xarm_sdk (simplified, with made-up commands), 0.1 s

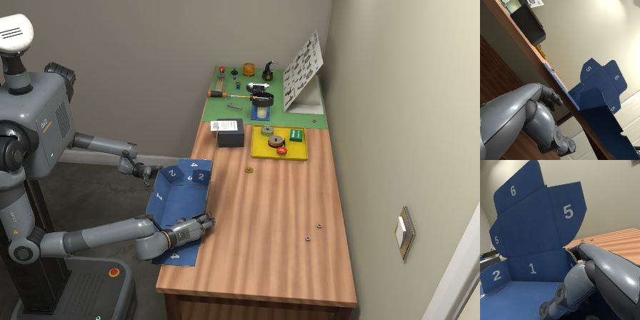R 574 -76 824, 14 87 -48, 96 0 29, 81, tips 23 -3 121, 28 95 125, 6 95 125, -13 40 67. L 385 180 766, 37 -92 8, -93 -38 -4, 69, tips 17 -4 124, 27 -89 125, 6 -90 124, -13 -40 67. Base. Camera 749 -1128 1893, -3 80 -61, 100 5 3
right.set_servo_cartesian([574.0, -76.0, 824.4, 149.1, -56.0, 116.3])
right.set_gripper_position(720)
right.move_thumb(22.5, -2.6, 121.5)
right.move_index(28.0, 95.0, 124.9)
right.move_middle(5.6, 95.4, 124.7)
right.move_ring(-13.1, 40.1, 66.8)
left.set_servo_cartesian([384.9, 180.3, 765.9, -24.7, -85.0, 136.8])
left.set_gripper_position(608)
left.move_thumb(16.6, -4.4, 123.9)
left.move_index(27.5, -89.4, 124.7)
left.move_middle(5.6, -89.6, 124.5)
left.move_ring(-13.1, -40.4, 67.0)
base.move(0.0, 0.0, 0.0)

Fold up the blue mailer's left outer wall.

right.set_servo_cartesian([572.7, -76.3, 809.6, 148.4, -53.9, 117.6])
right.set_gripper_position(797)
right.move_thumb(1.3, -11.6, 117.3)
right.move_index(28.0, 94.2, 125.6)
right.move_middle(5.6, 95.5, 124.9)
right.move_ring(-13.2, 39.8, 66.7)
left.set_servo_cartesian([414.8, 174.6, 767.7, -24.5, -85.6, 136.4])
left.set_gripper_position(610)
left.move_index(27.5, -89.2, 124.7)
left.move_middle(5.6, -89.2, 124.6)
left.move_ring(-13.2, -40.4, 67.1)
